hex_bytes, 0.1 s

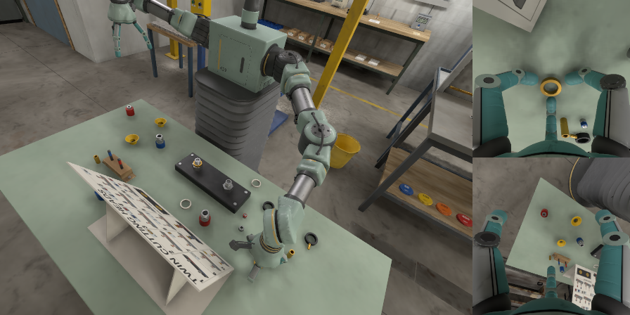R -389 374 941, 0 100 0, 80 0 -60, 142, tips 0 -82 147, 71 41 147, -71 41 147. L 160 685 238, 0 100 0, -48 0 88, 45, tips 0 31 132, 27 -15 132, -26 -15 132. Base. Camera 685, 10 71 70, 99 -13 0

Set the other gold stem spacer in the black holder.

800800800800800800000800800800800800800800800800800800800800800800B6C8007CB7FD7CB81B7FE8318147FC800800800
